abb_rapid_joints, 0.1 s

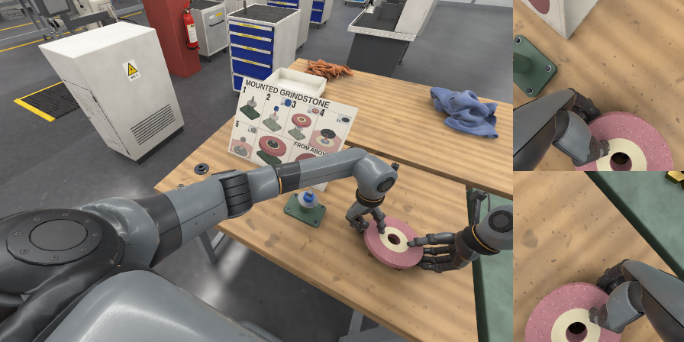R joints 20 52 -20 83 -113 88 -81, 526 -257 907, -4 74 -67, 4 -67 -74, 25, tips 17 36 123, 26 78 125, 6 77 125, -15 78 121. L joints 54 8 -48 57 -125 81 -59, 536 -152 903, -17 -73 -66, -18 -64 75, 25, tips 16 -30 123, 26 -73 124, 6 -70 124, -13 -42 57. Torso joints 740. Base. Head 26 49. Camera 121 34 1492, 59 29 -75, 44 -90 0
T_ROB_R: MoveAbsJ [20.3,52.3,-19.6,83.1,-113.5,87.8,-81.4], vmax, fine, tool0;
T_ROB_R: g_MoveTo 24.9;
T_ROB_R: Set_thumb [16.9,36.0,122.6];
T_ROB_R: Set_index [26.4,78.0,124.5];
T_ROB_R: Set_middle [5.6,76.8,124.6];
T_ROB_R: Set_ring [-15.4,78.1,120.9];
T_ROB_L: MoveAbsJ [53.8,8.4,-47.7,56.9,-125.5,81.5,-58.7], vmax, fine, tool0;
T_ROB_L: g_MoveTo 24.9;
T_ROB_L: Set_thumb [16.4,-30.1,122.8];
T_ROB_L: Set_index [25.9,-72.9,124.3];
T_ROB_L: Set_middle [5.6,-70.1,124.5];
T_ROB_L: Set_ring [-13.5,-42.3,57.2];
Set_torso [739.9];
Set_base [0.0,0.0,0.0];
Set_head [26.3,48.7];

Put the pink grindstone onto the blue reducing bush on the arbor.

T_ROB_R: MoveAbsJ [20.7,53.0,-19.5,84.5,-113.3,88.8,-80.3], vmax, fine, tool0;
T_ROB_R: g_MoveTo 9.9;
T_ROB_R: Set_thumb [18.8,48.7,117.7];
T_ROB_R: Set_index [25.5,68.0,122.9];
T_ROB_R: Set_middle [5.6,70.6,122.7];
T_ROB_R: Set_ring [-15.4,74.7,120.1];
T_ROB_L: MoveAbsJ [54.3,9.0,-47.7,58.4,-125.2,82.8,-57.8], vmax, fine, tool0;
T_ROB_L: g_MoveTo 9.9;
T_ROB_L: Set_thumb [17.7,-45.1,118.7];
T_ROB_L: Set_index [25.2,-66.9,123.5];
T_ROB_L: Set_middle [5.6,-60.8,121.4];
T_ROB_L: Set_ring [-13.3,-41.6,57.7];
Set_head [26.3,48.5];
